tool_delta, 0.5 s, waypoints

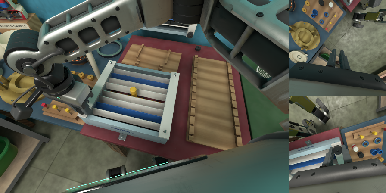R -193 356 180, 0 100 0, -95 0 31, 26. L -409 164 143, 0 100 0, 23 0 -97, 13. Base. Head -13 57. Camera 441, 0 84 54, 100 0 0

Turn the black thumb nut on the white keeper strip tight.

R499499500500500522474 L500500500499500500500
